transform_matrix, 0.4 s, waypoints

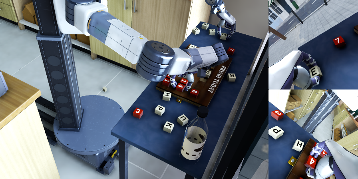R 465 -234 796, -1 0 -100, -89 46 1, 37, tips 15 21 124, 24 72 125, 6 73 125, -10 40 61, -22 40 56. L 753 200 785, 0 0 -100, -96 29 0, 25, tips 15 -27 124, 24 -67 125, 6 -67 125, -9 -40 61, -20 -39 56. Base. Camera 257 -1086 1588, 1 72 -69, 100 1 3
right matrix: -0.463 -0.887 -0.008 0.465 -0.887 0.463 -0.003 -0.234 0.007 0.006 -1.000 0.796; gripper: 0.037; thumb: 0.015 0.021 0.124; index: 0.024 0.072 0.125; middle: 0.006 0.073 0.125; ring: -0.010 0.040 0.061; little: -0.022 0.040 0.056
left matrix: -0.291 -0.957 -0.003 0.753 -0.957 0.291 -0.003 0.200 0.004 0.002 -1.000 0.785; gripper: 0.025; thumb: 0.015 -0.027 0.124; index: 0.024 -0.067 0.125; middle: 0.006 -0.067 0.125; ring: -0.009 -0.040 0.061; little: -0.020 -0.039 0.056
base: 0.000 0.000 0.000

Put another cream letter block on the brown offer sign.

right matrix: -0.363 -0.932 -0.007 0.464 -0.932 0.363 -0.004 -0.251 0.007 0.005 -1.000 0.828; index: 0.024 0.073 0.125; ring: -0.010 0.040 0.064; little: -0.022 0.040 0.058
left matrix: -0.291 -0.957 -0.002 0.744 -0.957 0.291 -0.003 0.186 0.003 0.002 -1.000 0.832; gripper: 0.010; thumb: 0.016 -0.044 0.119; index: 0.023 -0.057 0.123; middle: 0.006 -0.059 0.122; ring: -0.010 -0.041 0.057; little: -0.021 -0.040 0.052
